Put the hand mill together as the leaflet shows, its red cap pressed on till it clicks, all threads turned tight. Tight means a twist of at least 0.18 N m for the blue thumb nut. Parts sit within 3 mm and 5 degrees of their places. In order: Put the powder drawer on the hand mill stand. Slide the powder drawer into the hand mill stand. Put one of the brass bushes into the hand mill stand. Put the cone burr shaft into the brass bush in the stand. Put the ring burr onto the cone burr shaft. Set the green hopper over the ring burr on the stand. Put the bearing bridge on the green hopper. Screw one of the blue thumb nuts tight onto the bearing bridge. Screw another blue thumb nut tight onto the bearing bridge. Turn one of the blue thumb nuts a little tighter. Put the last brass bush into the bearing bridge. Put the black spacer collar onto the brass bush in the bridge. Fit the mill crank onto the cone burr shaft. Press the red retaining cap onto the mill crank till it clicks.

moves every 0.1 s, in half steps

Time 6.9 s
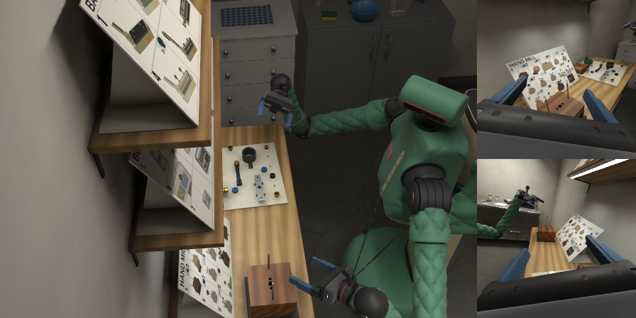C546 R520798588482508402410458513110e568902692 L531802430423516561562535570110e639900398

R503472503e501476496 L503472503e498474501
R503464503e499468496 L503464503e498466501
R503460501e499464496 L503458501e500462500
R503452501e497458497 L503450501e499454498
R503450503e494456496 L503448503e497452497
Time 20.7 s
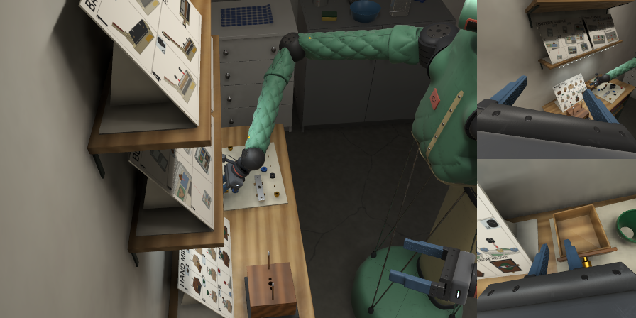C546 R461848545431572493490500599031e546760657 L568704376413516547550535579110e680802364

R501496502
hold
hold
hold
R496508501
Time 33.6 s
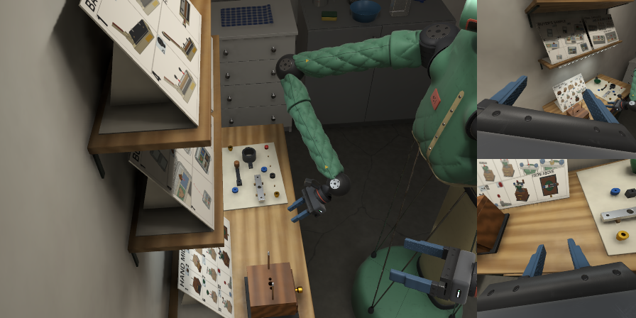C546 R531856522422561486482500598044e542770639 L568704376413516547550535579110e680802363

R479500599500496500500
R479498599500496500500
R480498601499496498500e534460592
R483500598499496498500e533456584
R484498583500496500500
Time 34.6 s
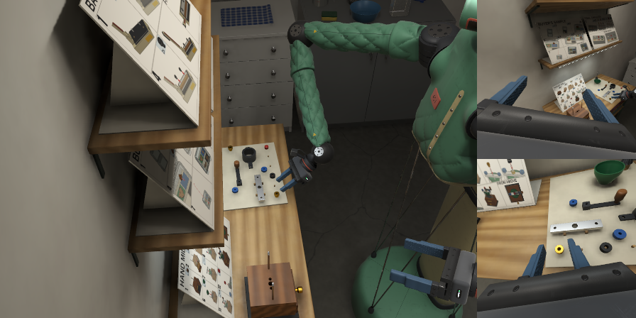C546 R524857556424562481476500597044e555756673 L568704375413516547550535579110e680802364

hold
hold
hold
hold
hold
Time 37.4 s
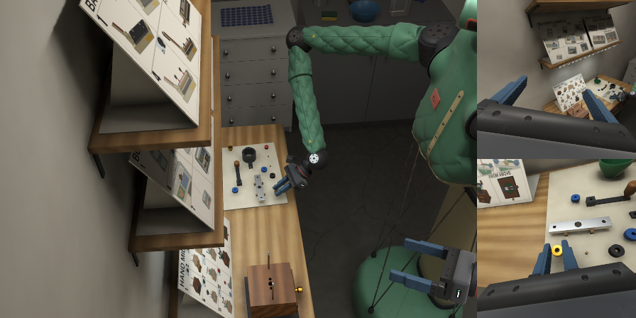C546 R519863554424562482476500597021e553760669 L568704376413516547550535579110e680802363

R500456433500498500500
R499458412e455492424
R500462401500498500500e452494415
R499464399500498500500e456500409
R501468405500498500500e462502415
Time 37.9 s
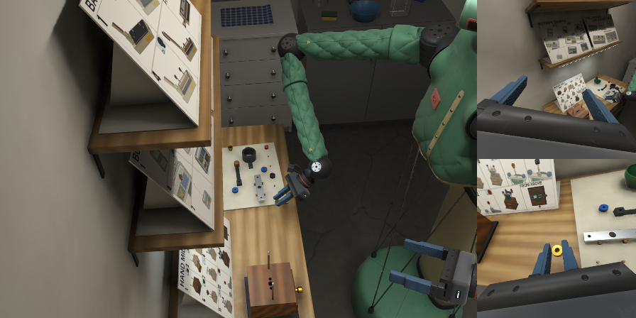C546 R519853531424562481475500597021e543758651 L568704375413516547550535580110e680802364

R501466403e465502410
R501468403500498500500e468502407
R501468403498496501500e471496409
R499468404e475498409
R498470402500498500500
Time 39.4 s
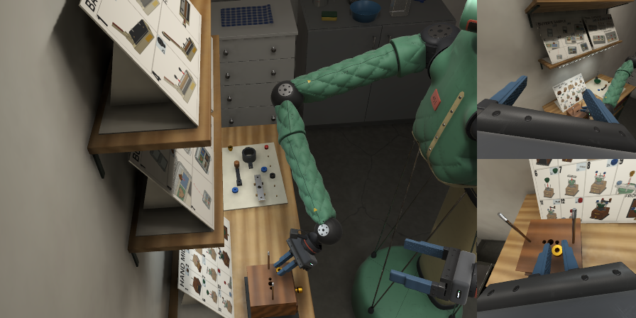C546 R514841449426563476469500595021e534762580 L568704375413516547550535579110e680802363

R495516478498498501500
R499502496
hold
hold
hold
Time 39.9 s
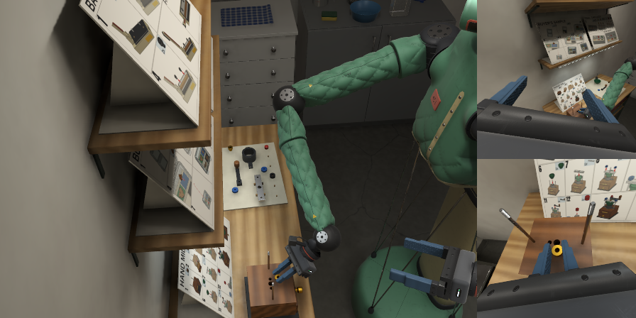C546 R514843446426562475468500595021e535764577 L568704376413516547550535579110e680802363

hold
hold
hold
hold
R480498496
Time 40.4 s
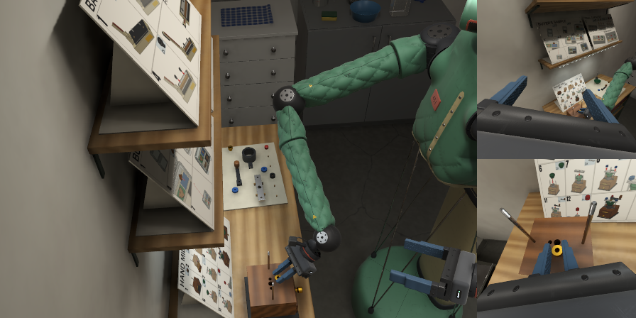C546 R514844446426562475468500595021e535764577 L568704375413516547550535579110e680802363

R460498488
R469500487
R488500495
hold
R503498503
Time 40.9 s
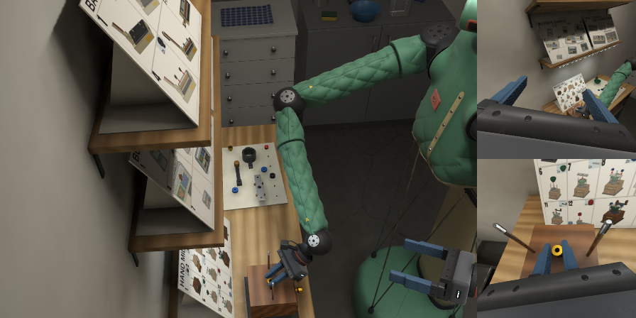C546 R507844444426562475468500595021e535764575 L568704375413516547550535579110e680802363

R503500503
R503502501
R503504501
R503506501
hold
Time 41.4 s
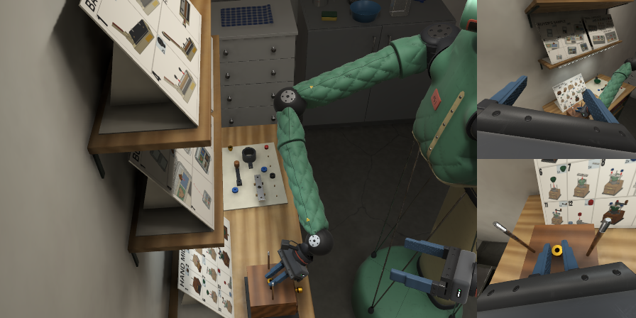C546 R507845444425562475468500595021e535764575 L569704376413516547550535579110e680802363

hold
R501504502
R499500503
hold
R500500500
R504500499
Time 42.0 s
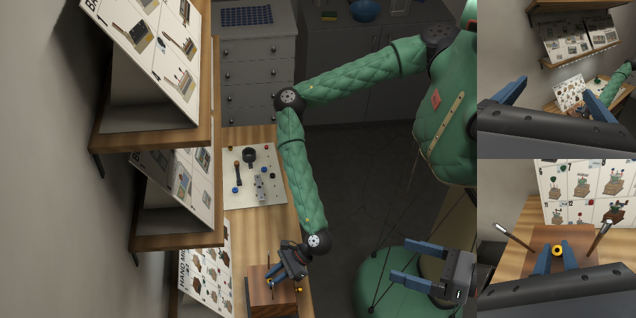C546 R507845443426562475468500595021e535764575 L568704375413516547550535579110e680802363

hold
R505500503
R506500504
R506500506
R504500507
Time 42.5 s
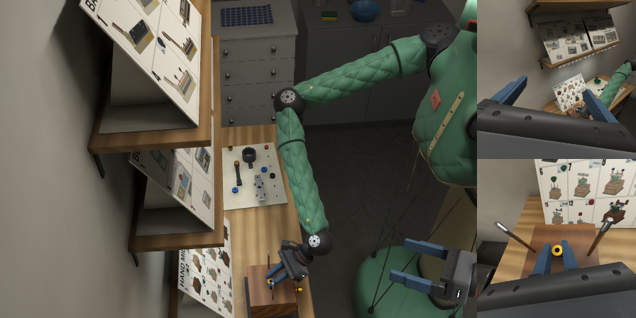C546 R507845443426562475468500595021e535764575 L568704376413516547550535579110e680802363

R500500506
hold
R499500503
R498500501
R500500500
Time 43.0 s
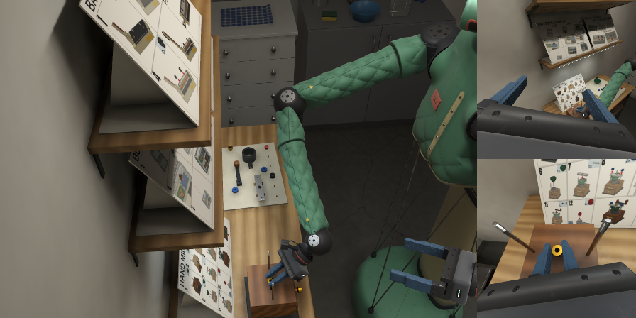C546 R507845444426562475468500595021e535764575 L568704376413516547550535579110e680802363

R503502501
R503504501
R503506501
hold
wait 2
R503500501
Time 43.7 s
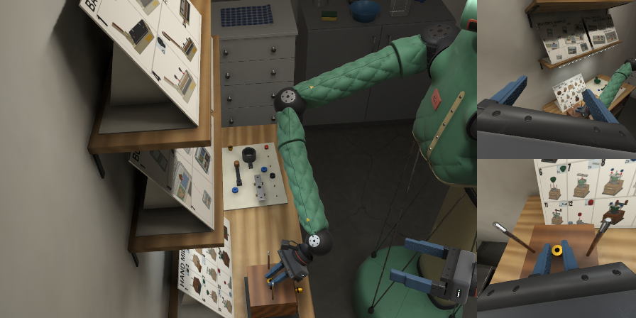C546 R507845444425562475468500595021e535764575 L568704376413516547550535579110e680802363

R503496501
R505494503
hold
R504498505e501496485
R501500504e503502484
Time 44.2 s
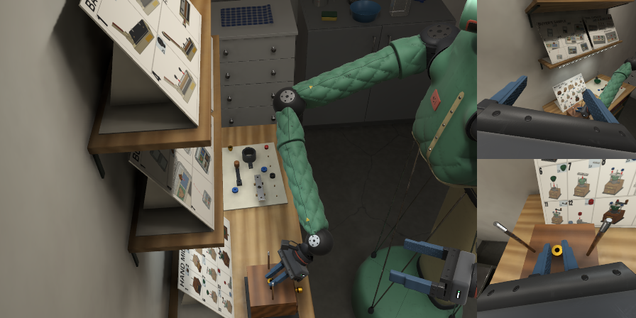C546 R507845444426562475468500595021e535763575 L568704375413516547550535580110e680802363

R501500502
R502500499
hold
R504500501
R505500503
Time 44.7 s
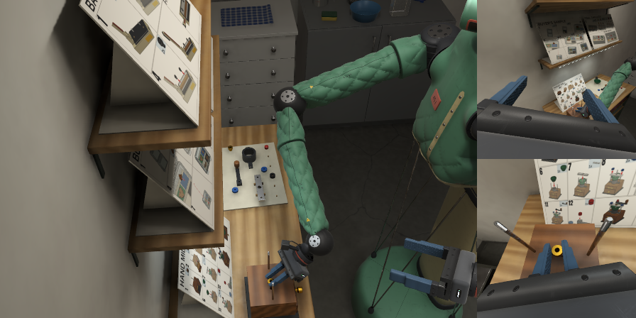C546 R508845443426562475468500595021e535763574 L568704376413516547550535579110e680802363

R506500504
hold
R502500506
R500500506502500499500
hold
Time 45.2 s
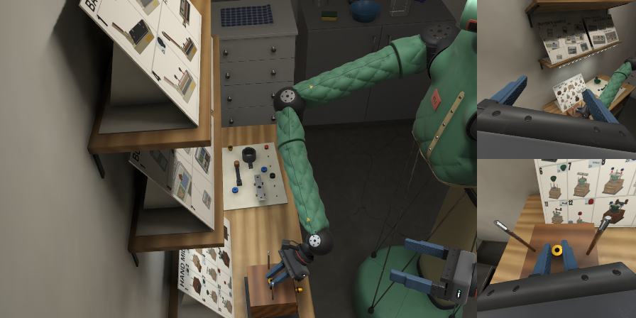C546 R508845444426562475468500595021e535763575 L569704376413516547550535579110e680802363

R499500503
R498500501
hold
R504500501
R505500503
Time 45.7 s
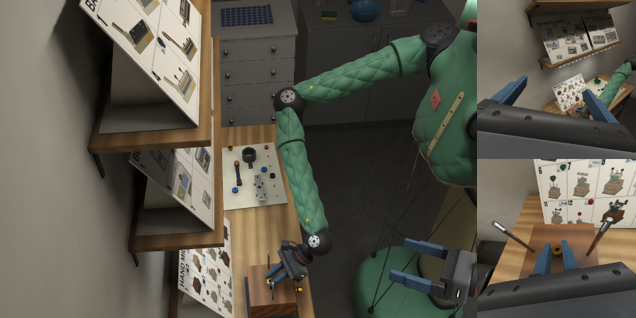C546 R507845444426562475468500595020e535763574 L568704376413516547550535579110e680802363

R505502503
hold
hold
hold
R505498503
R503494503
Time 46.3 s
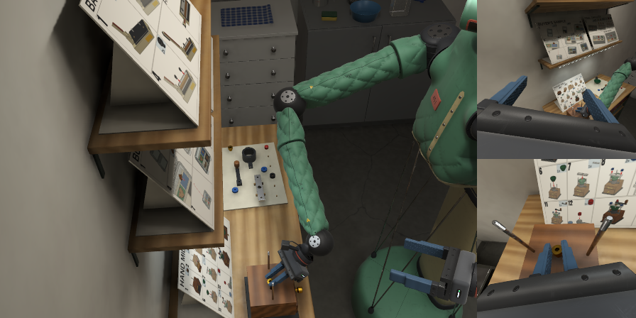C546 R507845444425562475468500595020e535764574 L568704376413516547550535579110e680802363

R501494502
R498494501
R498498501
R499500503
R500500500
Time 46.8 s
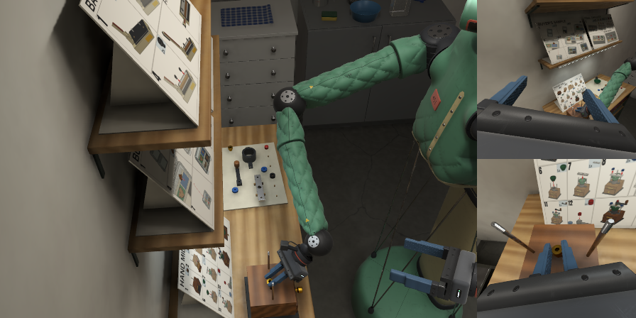C546 R507845444426562475468499595020e535763574 L568704376413516547550535579110e680802363

hold
R504498499
hold
R506498500
hold
R505498503
R506498504
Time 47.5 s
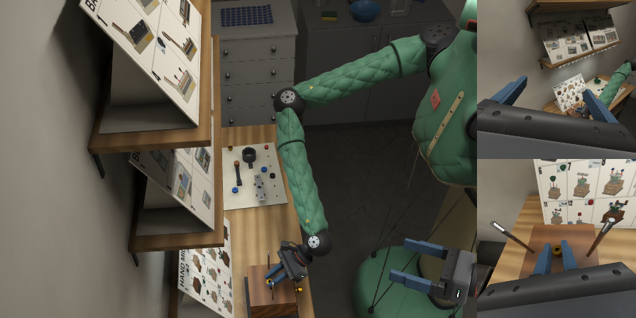C546 R507845444425562476468499595020e535764574 L568704376413516547550535579110e680802363

R504498505
R503498503
R503496501
R502496499
hold
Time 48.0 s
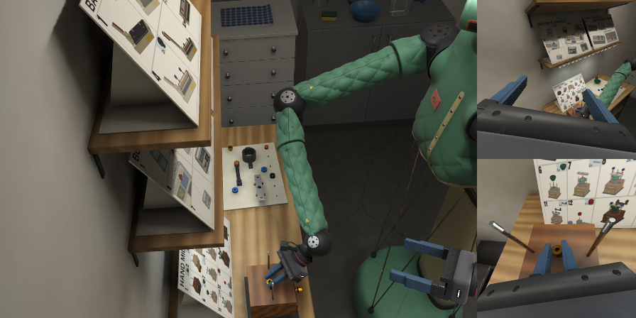C546 R507845444426562476468499595020e535764574 L568704376413516547550535579110e680802363

R504494501
R504498501
R504500501
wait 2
R503504501
R504510501
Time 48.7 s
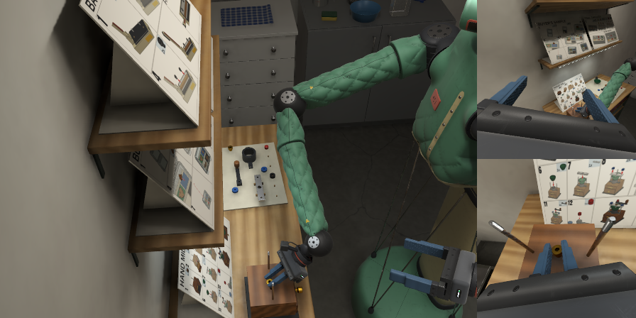C546 R507846444425562476468499595020e535764574 L568704376413516547550535579110e680802363

R503510501
R503510501499500498516
R503508501
hold
hold
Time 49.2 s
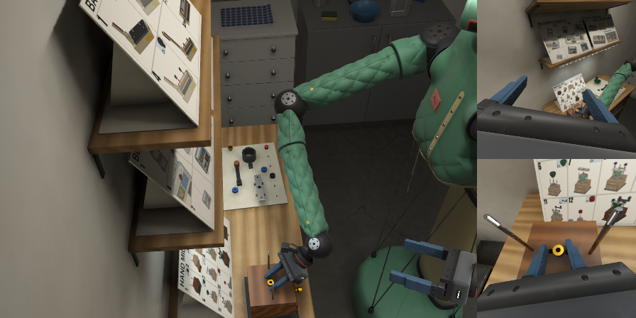C546 R507847443426562475468500595036e536765574 L568704375413516547550535580110e680802363

hold
hold
hold
hold
hold
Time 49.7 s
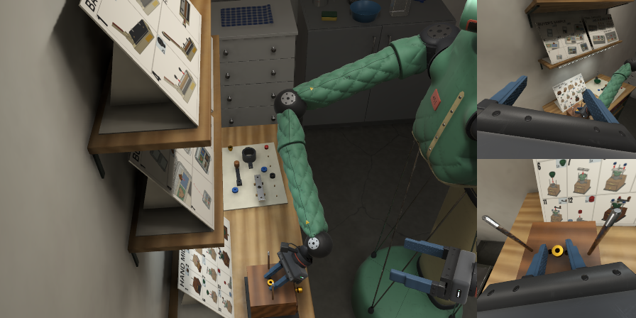C546 R507847443426562475468500595036e536765574 L568704376413516547550535579110e680802363

R519492507
R536484516500500500510
R546474538
R549468560501502502500
R538470585499504503500e489484556
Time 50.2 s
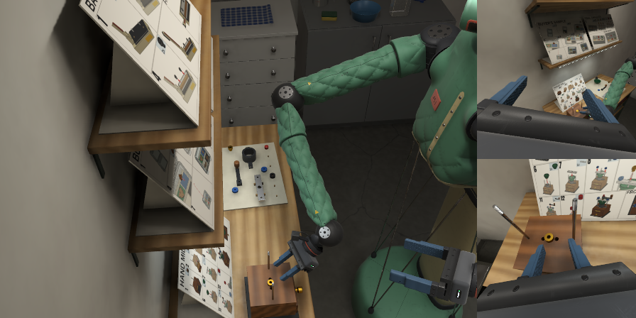C546 R517842453425562476469500595046e534763581 L568704376413516547550535579110e680802363

R522474600498506501500e488482569
R504480610500506500500
R490488606501504502500
R479492605501504502500
R473494605501504502500
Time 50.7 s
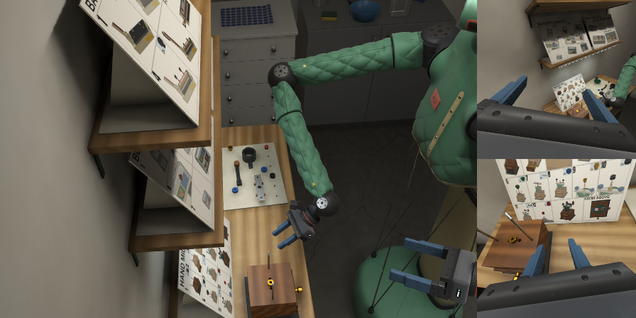C546 R515839481424561479473500596046e532758605 L568704376413516547550535579110e680802363

R466498605501504502500
R462500605500504500500e508482585
R459502601500506500500e510482579
R456504600e514484577
R454506599501504502500e517488574
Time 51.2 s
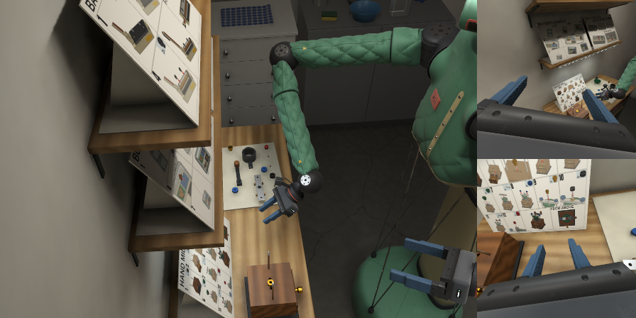C546 R503840509422560482477499597046e535753631 L568704376413516547550535579110e680802363

R451506597499504503500e519486574
R451508597499504503500
R449508598501504502500
R447510597501504502500
R446508595499504503500
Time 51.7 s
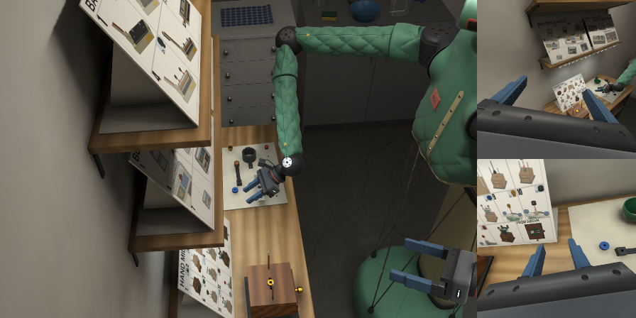C546 R489843535421559485480499598046e542750652 L568704376413516547550535579110e680802363

R450508592499504503500e523488553
R448510594501504502500
R446510593501504502500
R446510595500506500500
R446510595
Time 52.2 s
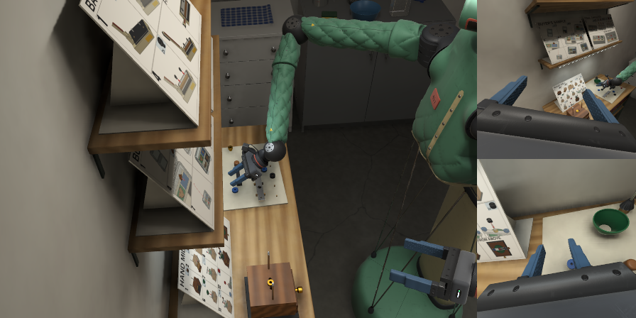C546 R474846560420558488485499599046e550747668 L568704376413516547550535579110e680802364

R446510593499504503500e522496535
R445510591e517496526
R445510591499504503500e516496524
R446510593501504502500e515500520
R446510593501504502500
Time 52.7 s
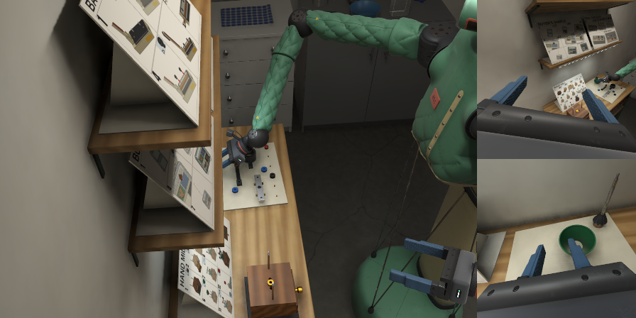C546 R458850585418557490488499599046e556745678 L568704376413516547550535579110e680802364

R448510592499504503500
R446512595499504503500
R448510592499504503500
R450508592501504502500
R459506576501504502500e499504498
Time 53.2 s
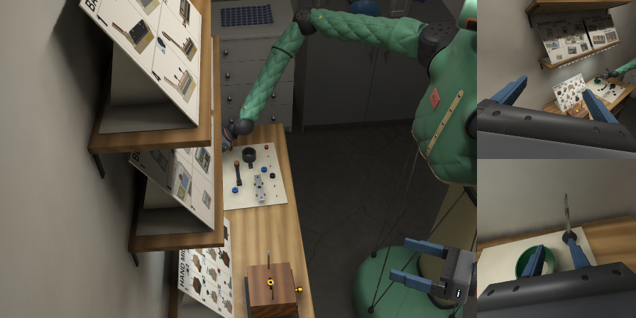C546 R443853610417555493491500600046e562747685 L568704376413516547550535579110e680802364

R470502558
R486500534
R499498515
hold
hold
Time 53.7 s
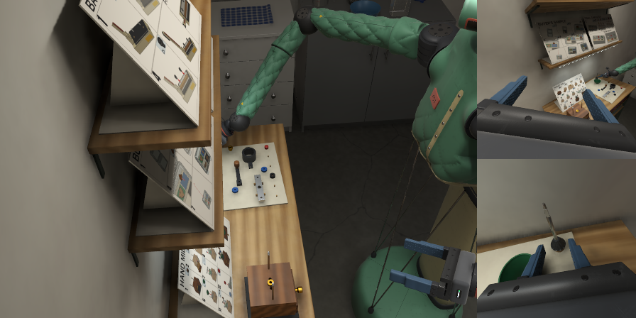C546 R440854616417555494492500600046e563747686 L568704376413516547550535579110e680803364

R501498502
hold
hold
hold
R485502500
R468506500
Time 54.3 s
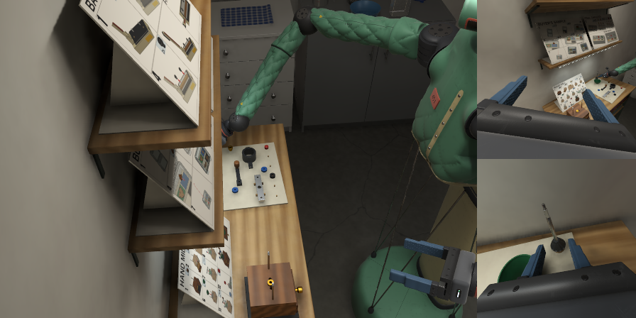C546 R438854616417555494492500600046e562747685 L569704376413516547550535579110e680802364

R458510499
R455510498
R464506499
R479500500
R492498502
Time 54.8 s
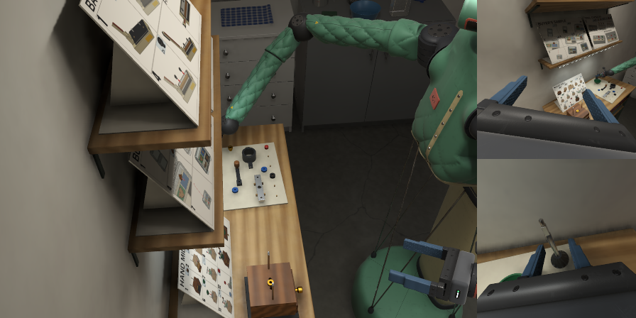C546 R428857615417555494492500600046e557750678 L568704375413516547550535579110e680802364

hold
hold
R503498503498500501460
R501498502498500501460
R501498502500500500460
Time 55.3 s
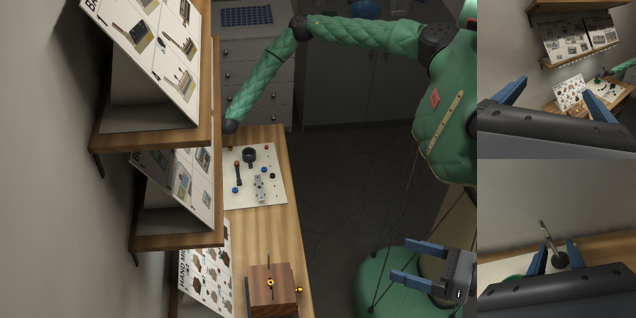C546 R428857615416555493492500600025e557751678 L568704376413516547550535579110e680803364

R503498501500500500475
hold
hold
hold
hold
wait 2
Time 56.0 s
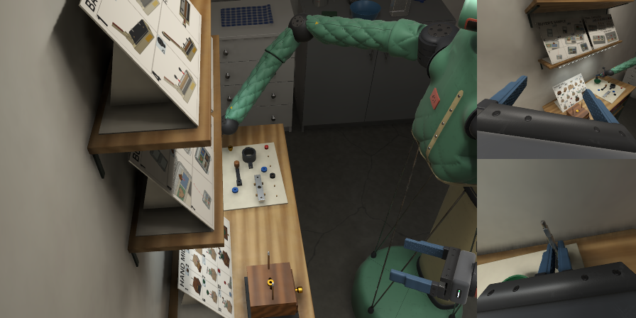C546 R428857615416554493492500600007e557751678 L568704376413516547550535579110e680802364

R503474503
R504448501
R511438482
R520446458e479464481
R528450430e474472472
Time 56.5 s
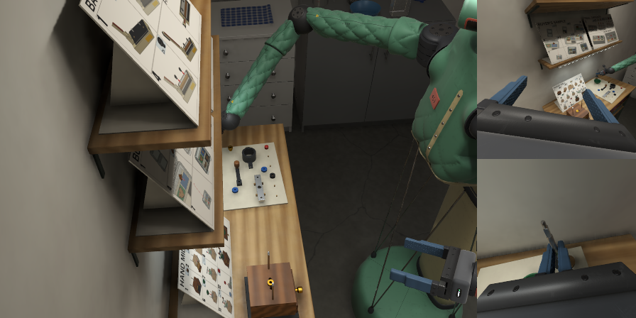C546 R431845608416554493492500600007e557742679 L569704376413516547550535579110e680803364

R534454409e473480467
R538464404500502500500e471488461
R538468402
R538470404
R538470404
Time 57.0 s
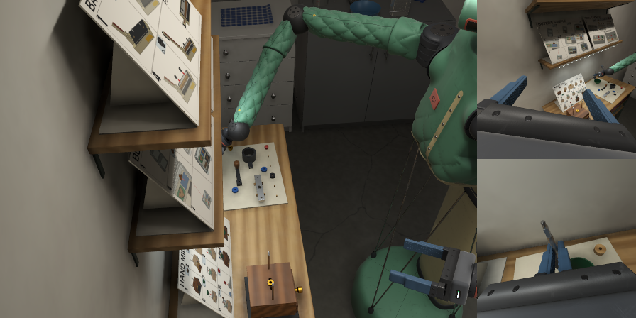C546 R441836581416555494493500600007e551738672 L568704375413516547550535579110e680803364

R540470403
R540472403e463498438
R538474404e462492434
R539474399
R542478401
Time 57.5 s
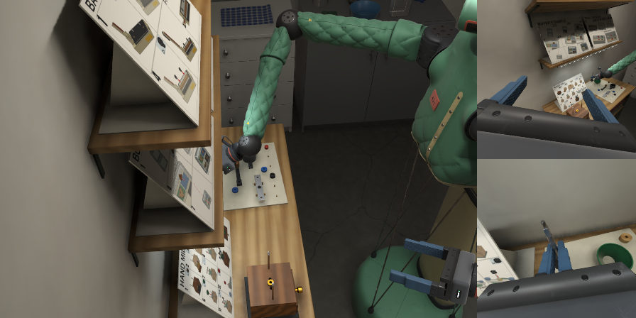C546 R451830554416555494493500600007e543736659 L568704375413516547550535579110e680803363

R538474402
R542476401
R542476401e467500416
R542476401
R540478403
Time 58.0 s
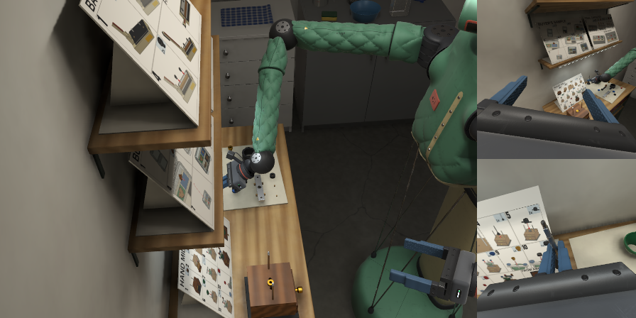C546 R462825526416555494493500600007e536735641 L568704376413516547550535579110e680802363

R542480402
R544482400
R544482400e479508402
R544484402500502500500
R546484401
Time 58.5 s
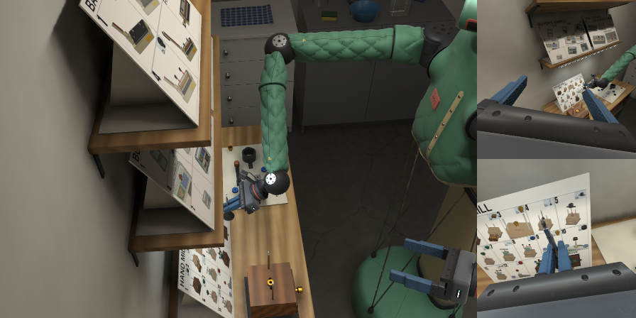C546 R473821499417555495494500600007e530736619 L568704375413516547550535579110e680802363

R549488403
R548488401
R549492403e497518394
R549494404e501518392
R552498408e506524400
